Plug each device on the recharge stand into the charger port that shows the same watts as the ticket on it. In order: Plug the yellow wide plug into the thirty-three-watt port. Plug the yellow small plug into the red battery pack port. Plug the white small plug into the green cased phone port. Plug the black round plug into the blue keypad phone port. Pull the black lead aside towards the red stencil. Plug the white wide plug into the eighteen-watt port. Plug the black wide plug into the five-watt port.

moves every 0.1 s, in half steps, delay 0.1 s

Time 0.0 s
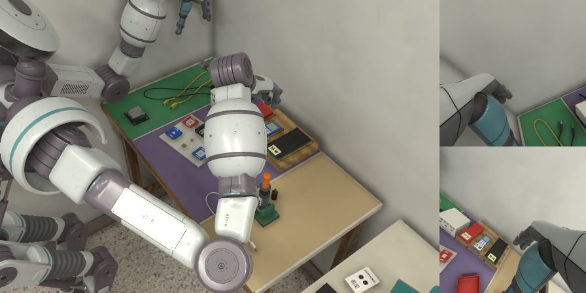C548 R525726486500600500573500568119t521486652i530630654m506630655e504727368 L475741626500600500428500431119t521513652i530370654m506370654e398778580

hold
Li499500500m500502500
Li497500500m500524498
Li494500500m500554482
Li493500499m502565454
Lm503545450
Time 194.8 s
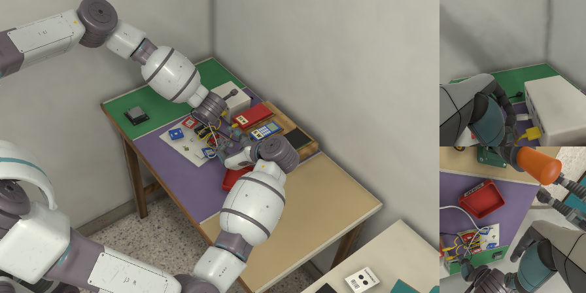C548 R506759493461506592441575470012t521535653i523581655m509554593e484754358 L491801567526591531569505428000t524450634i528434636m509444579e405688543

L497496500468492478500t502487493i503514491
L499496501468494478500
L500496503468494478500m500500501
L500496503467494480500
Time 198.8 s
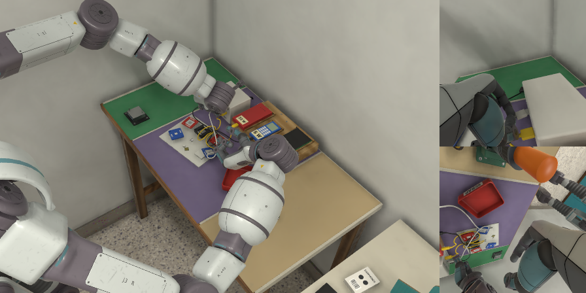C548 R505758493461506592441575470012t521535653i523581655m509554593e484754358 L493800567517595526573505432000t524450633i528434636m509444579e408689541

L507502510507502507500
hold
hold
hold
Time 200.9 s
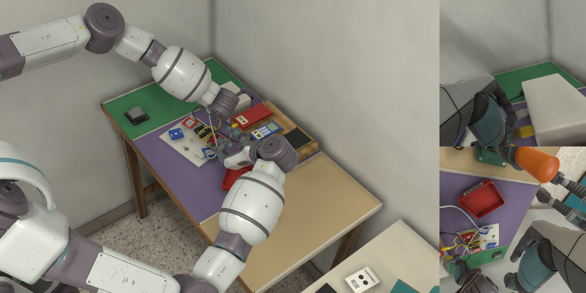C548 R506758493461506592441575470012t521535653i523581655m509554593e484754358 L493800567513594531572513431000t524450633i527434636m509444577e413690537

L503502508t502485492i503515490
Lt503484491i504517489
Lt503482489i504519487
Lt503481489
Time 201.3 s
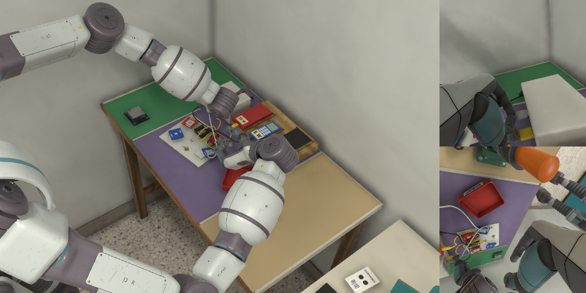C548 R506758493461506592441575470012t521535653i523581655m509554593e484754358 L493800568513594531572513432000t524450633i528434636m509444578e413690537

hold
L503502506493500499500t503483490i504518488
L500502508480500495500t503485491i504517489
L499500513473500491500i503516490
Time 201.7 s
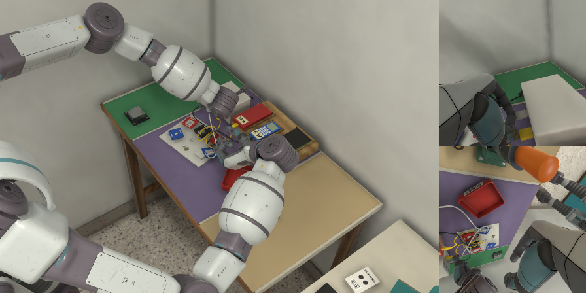C548 R506758493461506592441575470012t521535653i523581655m509554593e484754358 L493800568513595529572511431000t524450633i528434636m509444578e412690537

L498500514469502490500t502486492i503515490
L499502513469502490500t502487492
L499500513469502490500i503514491
L500500511469500490500t501488493i502514491
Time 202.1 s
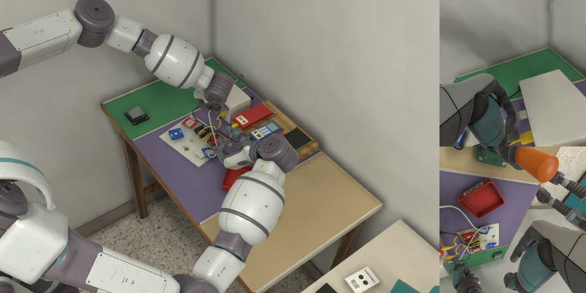C548 R506758493461506592441575470012t521535653i523581655m509554593e484754358 L493800569520598510571492431000t525450633i528434636m509444578e404689544

L500500508469500490500
L502500507476502491500
hold
L503500503496500499500
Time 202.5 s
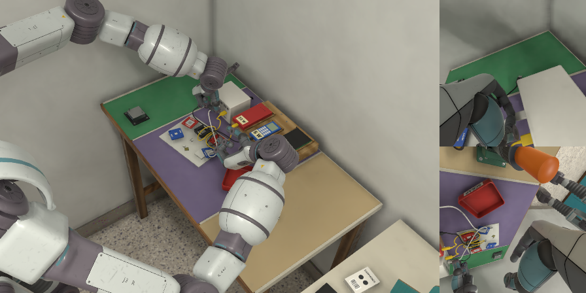C548 R506758493461506592441575470012t521535653i523581655m509554593e484754358 L492800569527596489570473434000t524450633i528434636m509444578e396689549

hold
hold
L506500505t503482489i504519487m500501501
L510500510t504477485i505523483
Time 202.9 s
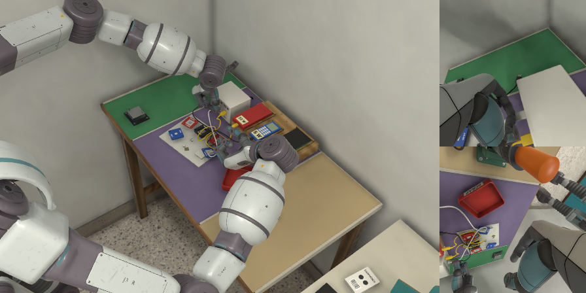C548 R506758493461506592441575470012t521535653i523581655m509554593e484754358 L493800569527595488570472434000t524450633i528434636m509444578e396689549

L512500511
L514502511
L517502514
L520500516
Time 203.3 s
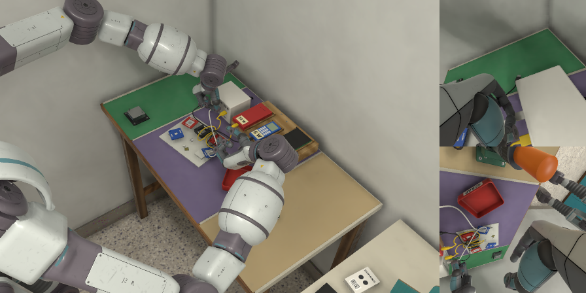C548 R505758493461506592441575470012t521535653i523581655m509554593e484754358 L493800569527595488570472434000t524449633i528434636m509445579e397690548

L523500519m500499499
L526500522
L526500522
hold
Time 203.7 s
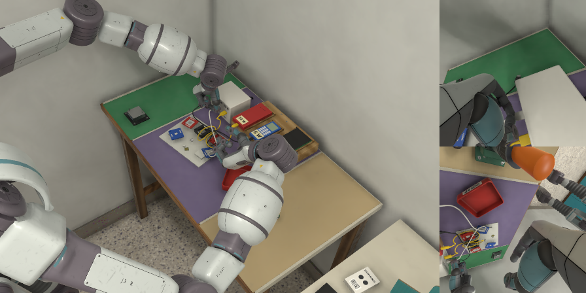C548 R505757493461506592441575470012t521535653i523581655m509554593e484754358 L493800569527595488570472434000t524449633i527434636m509444578e397690548

Li506524482
hold
L525500521
L517500516
L510500510
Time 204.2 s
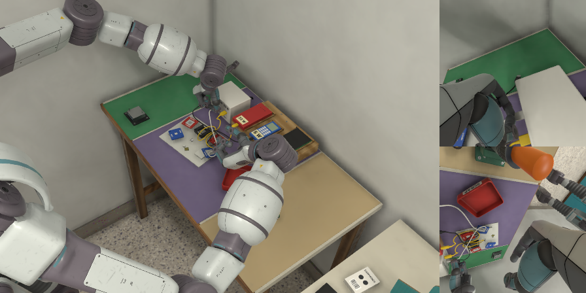C548 R505757493461506592441575470012t521535653i523581655m509554593e484754358 L493800569528595489570472434000t524449633i527434636m509444578e397690548

L503500506
L499500501
L496500499
L494500497
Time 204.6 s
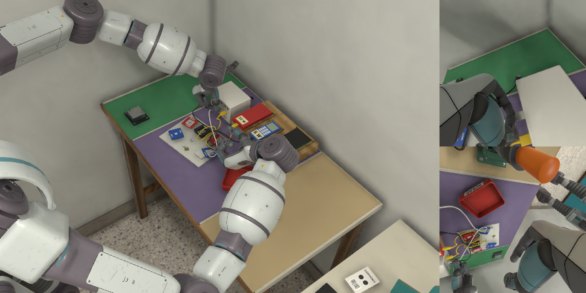C548 R506758493461506592441575470012t521535653i523581655m509554593e484754358 L493800569528595489570472434000t524449633i528434636m509444578e396689549

hold
Lt504481487i505521485
Lt503482488i504520486
Lt504479486i505522484
hold
Lt502486490i503515489m500501503
Lt500500497i500500496m500501507
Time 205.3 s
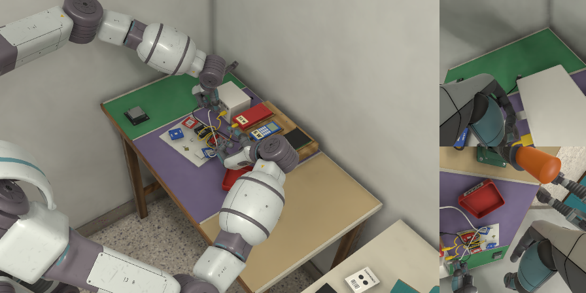C548 R506758493461506592441575470012t521535653i523581655m509554593e483754358 L492800569527595488570472434000t524449633i528435636m509444578e396689549

Lt500510500i499489499m500502510
Lt500512501i498487500m500501507
Lm500500503
Lt500504500i499496500m500500505
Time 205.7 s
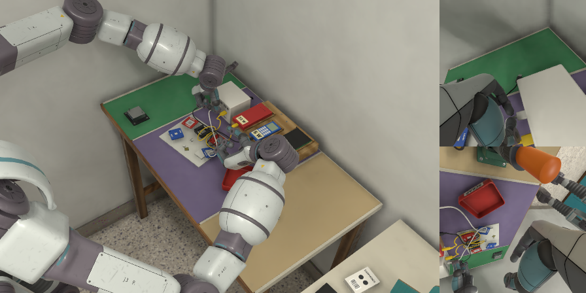C548 R506758493461506592441575470012t521535653i523581655m509554593e484754358 L492800569527595488570472434001t524458633i527425635m509446588e395690549

hold
Li500501500
hold
hold
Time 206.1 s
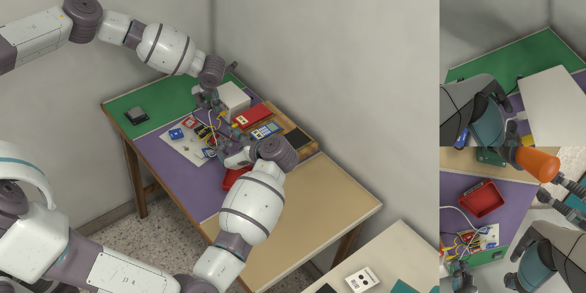C548 R506758493461506592441575470012t521535653i523581655m509554593e484754358 L492800569527595488570472434007t524462633i526422635m509446593e395689549

L493486499
L487472499
L484464502501500501500
L483468503504498504500e495472509
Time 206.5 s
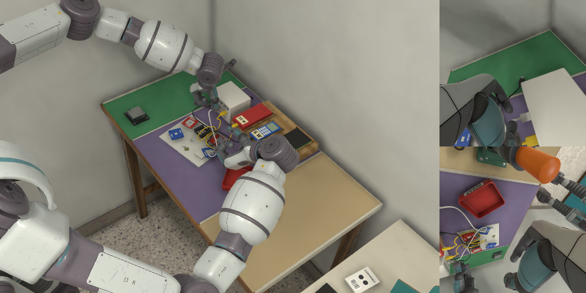C548 R506758493461506592441575470012t521535653i523581655m509554593e484754358 L490795569527596489570472434007t524462633i526422635m509446593e393686551

L479474510509494511500
L479480516516492518500
L481488523519492524500
L481496526520490525500
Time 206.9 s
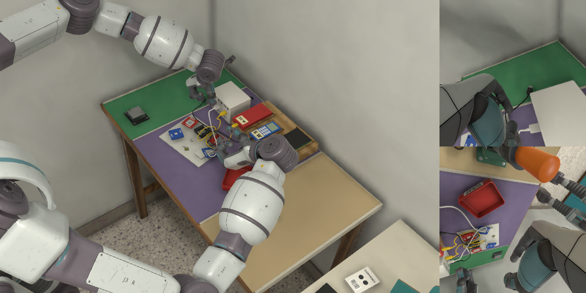C548 R506758493461506592441575470012t521535653i523581655m509554593e484754358 L486791572519598498574484435007t524462633i526422635m509446593e394683551

L480502527519490524500
L480504527518490522500
L482508525513494518500
L486510520509496511500
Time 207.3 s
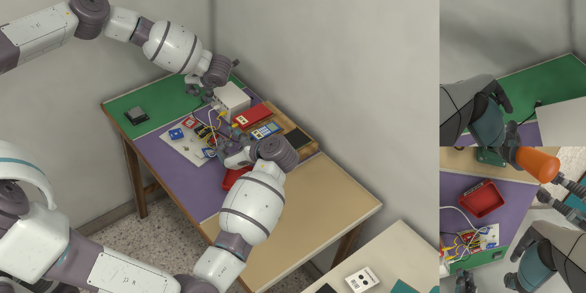C548 R506758493461506592441575470012t521535653i523581655m509554593e484754358 L481792578503599511580504440007t524462633i526422635m509446593e402684546

L490506513
hold
L500498500501500501500
hold
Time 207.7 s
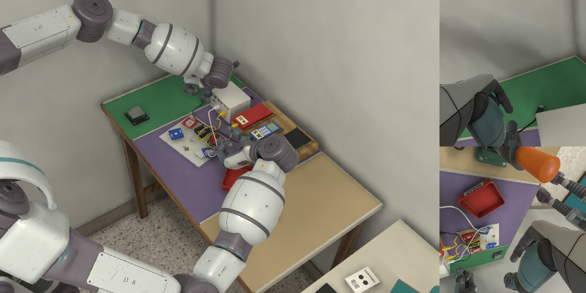C548 R506758493461506592441575470012t521535653i523581655m509554593e484754358 L479793580499599514580509441007t524462633i526422635m509446593e404686545

hold
L504520507499498499500
L506538514497496494500
L505550513497496494500
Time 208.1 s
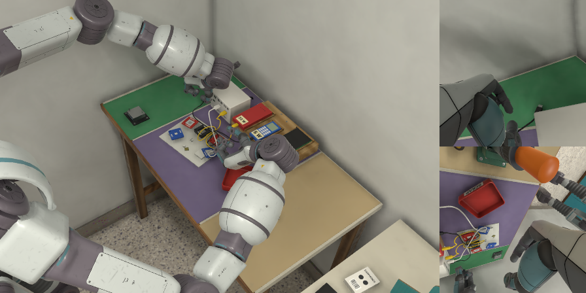C548 R506758493461506592441575470012t521535653i523581655m509554593e484754358 L479795581499599513581508442007t524462633i526422635m509446593e405687544

L505544510498496496500
L504538504
L501532501
L500518500
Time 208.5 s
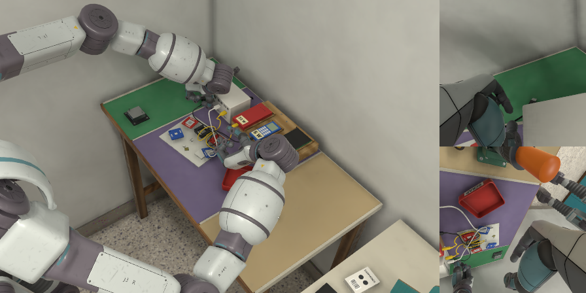C548 R506758493461506592441575470012t521535653i523581655m509554593e484754358 L480805583501599511582506444007t524462633i526422635m509446593e407694541

hold
hold
L499502501
Lt500499500i500502500
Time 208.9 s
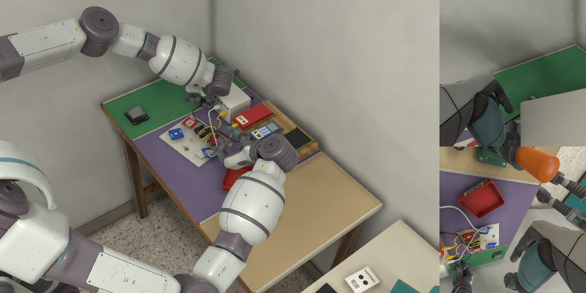C548 R506758493461506592441575470012t521535653i523581655m509554593e484754358 L480806583501599512582505443007t524462633i526422635m509446593e407695540

Lt500495500i501505500
hold
Li501505500
Lt500497500i500505500
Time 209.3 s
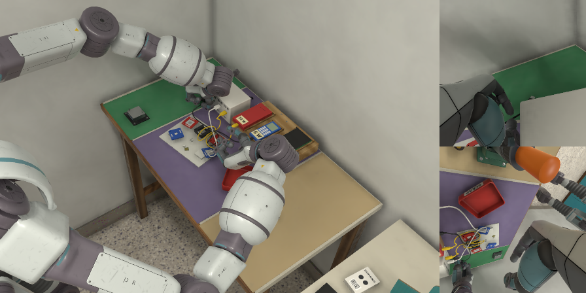C548 R506758493461506592441575470012t521535653i523581655m509554593e484754358 L480806583501599512582506443000t524457633i527427635m509446593e407696540

Li500505500
Lt500497500i500505500
Lt500496500i501505500
Lt500496500i501505499
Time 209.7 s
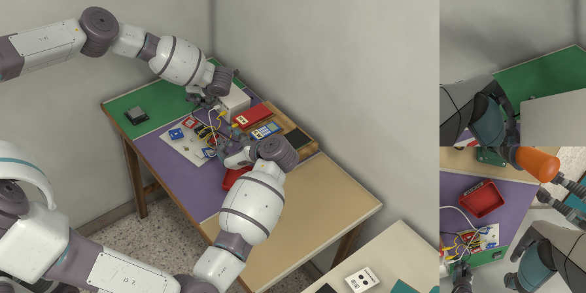C548 R506758493461506592441575470012t521535653i523581655m509554593e484754358 L480806583501599512582506443000t524455633i527433636m509446593e407696540

Lt500496500i501505499
Lt500495500
Lt500498499i500502499
Lt501495497i501505496m500500498
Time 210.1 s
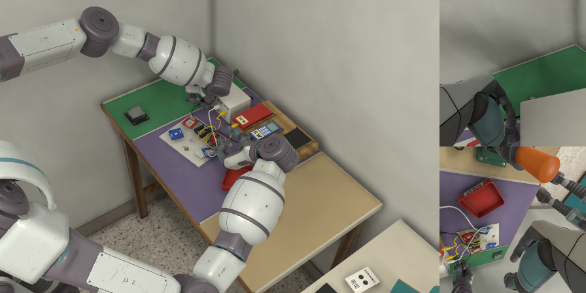C548 R506758493461506592441575470012t521535653i523581655m509554593e484754358 L480806583501599512582506443000t524452634i528435637m509446593e407696540

Lt501493496i502508495m500501496
Lt501492496
Lm500500496
L499500499m500500496
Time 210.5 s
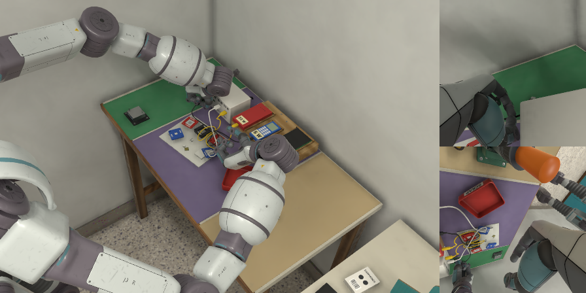C548 R506758493461506592441575470012t521535653i523581655m509554593e484754358 L480806583501599512582506443000t525451633i529436636m509447589e407696540

L489500497499506501500m500500496
L479502496497510503500m500500496
L474504495496514504500m500500496
L474504492494514503500m500500496
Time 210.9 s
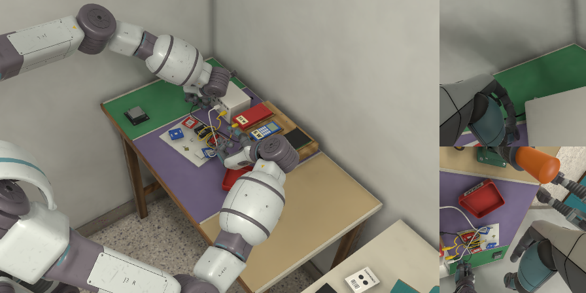C548 R506758493461506592441575470012t521535653i523581655m509554593e484754358 L477806582501599511579506439000t525451633i530436636m509447584e405694542

L473502494494514503500m500499497
L473502494496516502500
L474504495497514503500m500498498
L477504495497512503500
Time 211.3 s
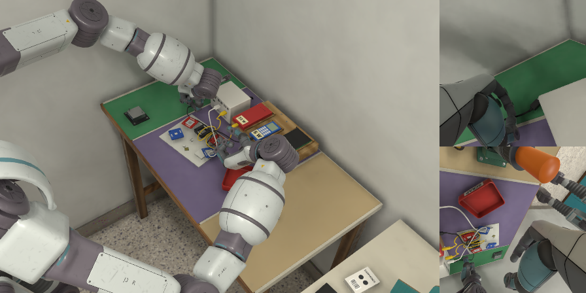C548 R506758493461506592441575470012t521535653i523581655m509554593e484754358 L471807580499600507571506430000t525451633i530436636m509445580e398691548

L487502496
hold
L500500500499500501500
L500500500
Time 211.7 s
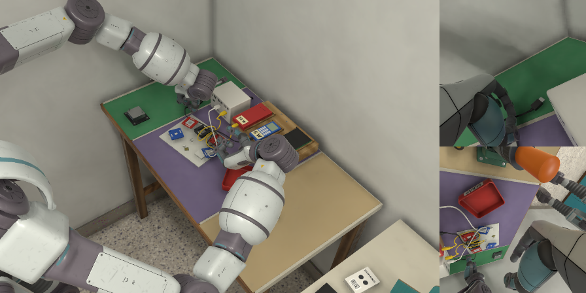C548 R506758493461506592441575470012t521535653i523581655m509554593e484754358 L469808580499600507569506428000t525451633i530436636m509444579e396690549

hold
hold
Lt500497498i500503497m500501503
Lt499505499i498494499m500500507
Lt499510500i497487500m500502510
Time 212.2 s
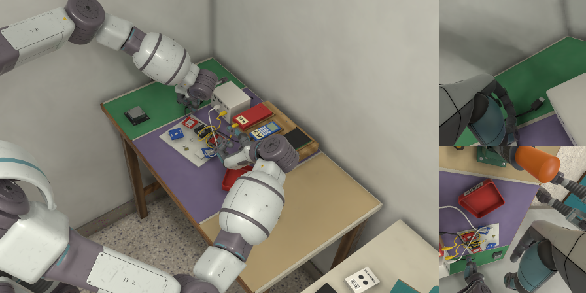C548 R506758493461506592441575470012t521535653i523581655m509554593e484754358 L469808580498600506569506428000t525451633i529436635m509445581e396690549

Lt500510501i497487501m500501510
Lt500506501m500500507
hold
Li500500499
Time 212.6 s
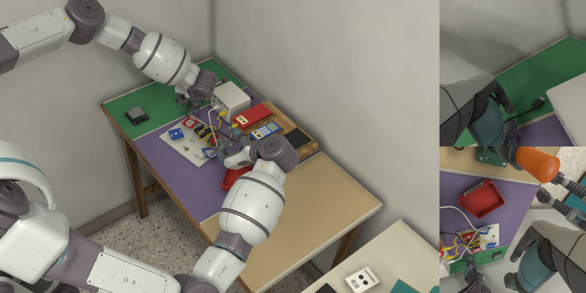C548 R506758493461506592441575470012t521535653i523581655m509554593e484754358 L469808580498600506569506428007t524461633i526422636m509446592e396690549

hold
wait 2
L504502504501494499500
L507504507501488499500
L510504510501484499500
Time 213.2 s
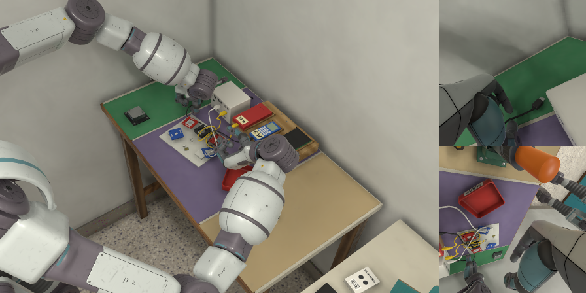C548 R506758493461506592441575470012t521535653i523581655m509554593e484754358 L469808580499600507570506429007t524462633i526422635m509446593e397691549

L512504511501484499500
L512504511501484499500
L510504510503482500500
L510504510503482500500
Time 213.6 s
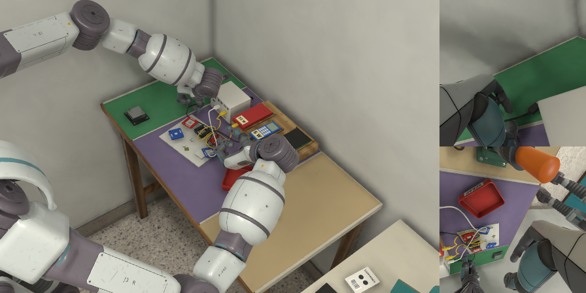C548 R506758493461506592441575470012t521535653i523581655m509554593e484754358 L472809582499600507578505438007t524462633i526422635m509446593e400694546

L509504511501484499500
L512504511501484499500
L512504511503482500500
L510506510503482500500
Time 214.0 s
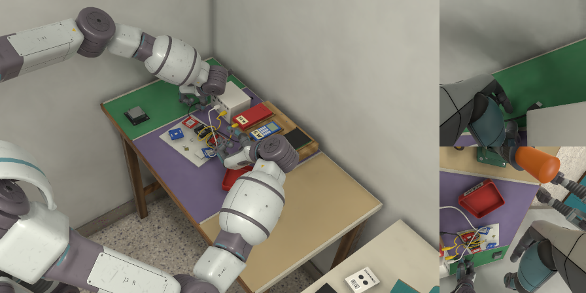C548 R506758493461506592441575470012t521535653i523581655m509554593e484754358 L474809585499600508585505448007t524462633i526422635m509445593e405698542

L509506508503484497500
L510502510503486497500
L509500508501488499500
L504502504500492500500
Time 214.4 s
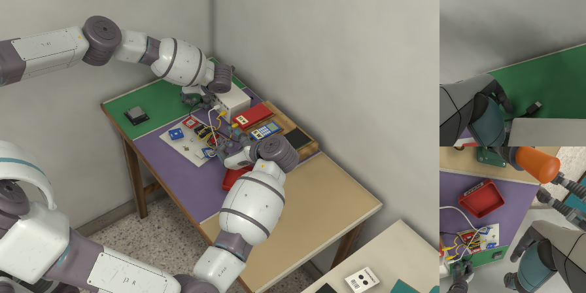C548 R506758493461506592441575470012t521535653i523581655m509554593e484754358 L476810587499600510591505459007t524462633i526422635m509445593e409702537

hold
hold
hold
L499500501
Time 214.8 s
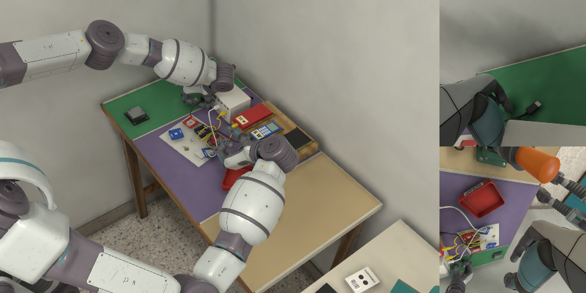C548 R506758493461506592441575470012t521535653i523581655m509554593e484754358 L477810587498600510592505462007t524462633i526422635m509446593e411703535

hold
L499500501
L499500501
hold
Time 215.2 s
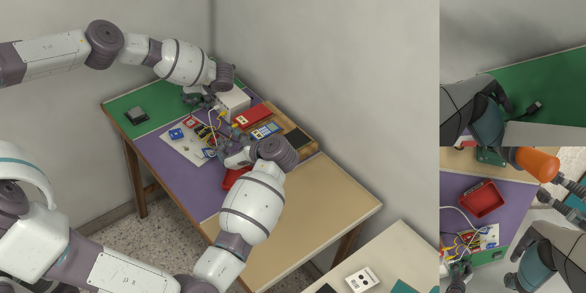C548 R506758493461506592441575470012t521535653i523581655m509554593e484754358 L476810588498600510592505462007t524462633i526422635m509445593e411703535

hold
L500496500t500498500i500501501
L500490500t500495500i500504501
L500488500t500495500i501505500
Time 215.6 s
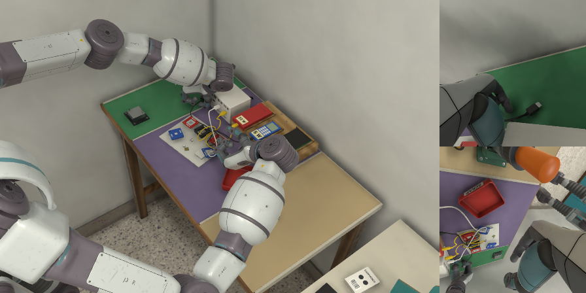C548 R506758493461506592441575470012t521535653i523581655m509554593e484754358 L476810588498600510592505462006t524461633i526423636m509446593e411703535

L500490500t500496500i501506500
Lt500497500i501505500
Lt500497500i500505500
Lt500497500i500505500
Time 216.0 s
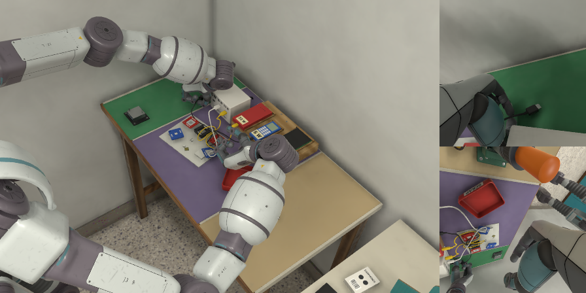C548 R506758493461506592441575470012t521535653i523581655m509554593e484754358 L476808588498600510592505462000t524455634i527430636m509445593e410701536

Lt500496500i501505500
Lt500496499i501505499
L499500499t500495499i501505498
L486498495500504500500t500495500i500504499
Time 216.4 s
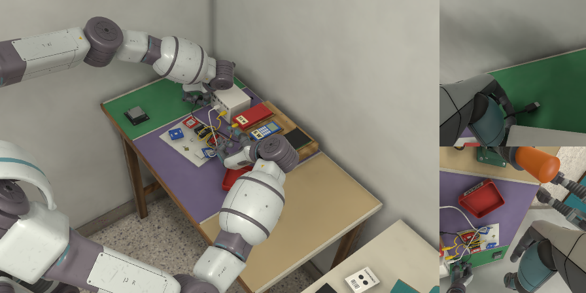C548 R506758493461506592441575470012t521535653i523581655m509554593e484754358 L476808588498600510592505462000t524452634i528435636m509445593e410701536

L471496492499510501500
L460494493497514503500t500495499
L459496491496514502500t500497499i500501499
L462496491496512502500t501496497i501504497m500500499
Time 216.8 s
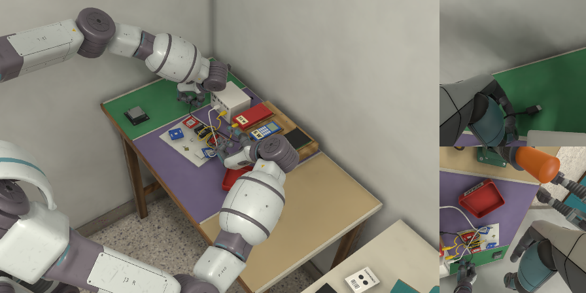C548 R506758493461506592441575470012t521535653i523581655m509554593e484754358 L470807586498600509589506455000t523450635i528436636m509445593e404698542

L470496491497510500500t502493496i502507496m500500496
L484498493497506500500t502492495i502508495
Lm500500496
L500500500m500500496
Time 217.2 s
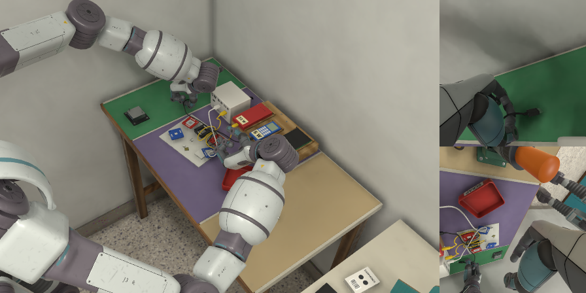C548 R506758493461506592441575470012t521535653i523581655m509554593e484754358 L465807584498600507586505450000t523450634i529436635m509445589e396694548

Lm500500496
Lm500500497
L500502500t501497497i500503497m500500501
L500506500t501505499i499494499m500501505
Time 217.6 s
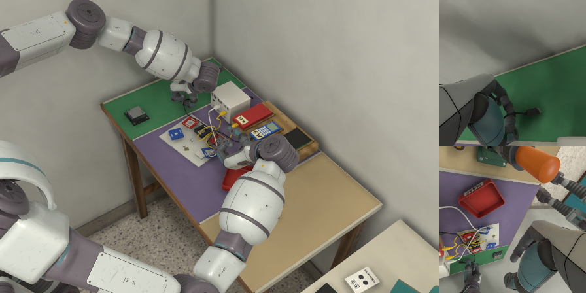C548 R506758493461506592441575470012t521535653i523581655m509554593e484754358 L465807584498600507586505450000t523450634i529436635m509445584e396694548

L501506501t501511501i498487500m500500507
L501506501i498488501m500500506
Lt500506500
hold
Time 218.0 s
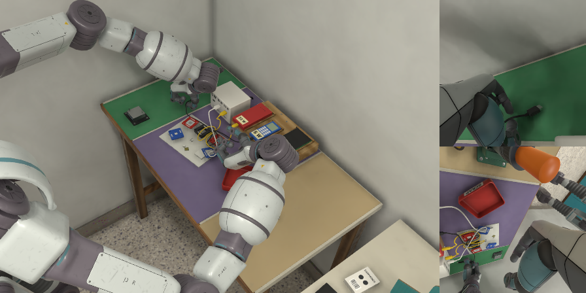C548 R506758493461506592441575470012t521535653i523581655m509554593e484754358 L465808585498600507586505450005t524460634i527423635m509446592e397695547

hold
L499498499t500501500
L500488500
L500476500
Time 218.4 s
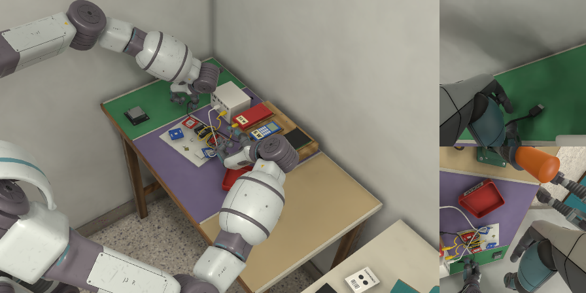C548 R506758493461506592441575470012t521535653i523581655m509554593e484754358 L465808584498600507586505450006t524461633i527423635m509446593e397695548

L503468503499500501500
L504470504497500503500e504478501
L507476504494500503500
L509484505493500504500
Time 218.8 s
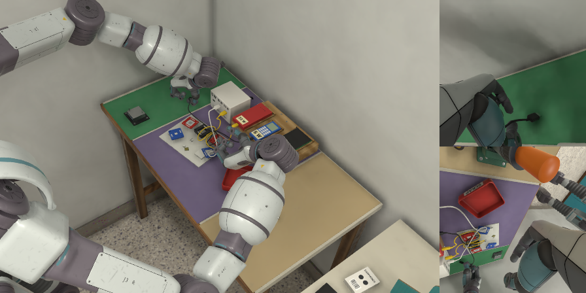C548 R506758493461506592441575470012t521535653i523581655m509554593e484754358 L466802585497600506586505450007t524462633i527423635m509446593e396691549

hold
hold
hold
hold
